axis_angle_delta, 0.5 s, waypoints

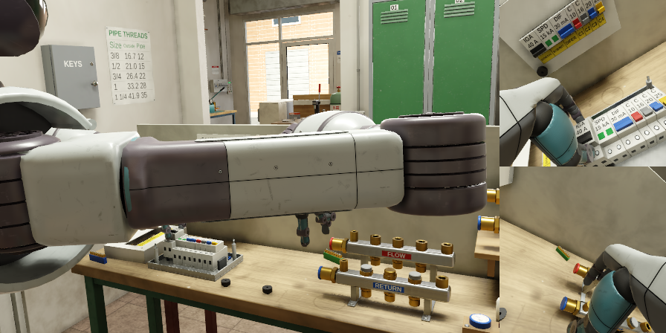R 731 -181 1053, 0 -1 -100, 100 0 0, 48, tips 21 11 153, 21 105 155, 9 54 93. L 701 305 980, 2 -2 -100, -98 -22 -2, 23, tips 22 -27 153, 23 -86 155, 9 -56 79. Base. Camera -168 -745 1421, 75 64 -19, 64 -77 -5

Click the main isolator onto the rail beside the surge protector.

right position: 0.0 0.0 0.0; thumb: 0.1 0.0 0.0; index: 0.0 0.1 0.0; middle: 0.0 0.0 -0.1
left position: 0.0 -0.1 -1.1; rotation: 0.98 -0.18 -0.02 0.7; gripper: 0.8; thumb: 0.4 -2.3 -0.5; index: 0.3 2.3 -0.6; middle: 0.0 0.1 0.1
base: 0.0 0.0 0.0
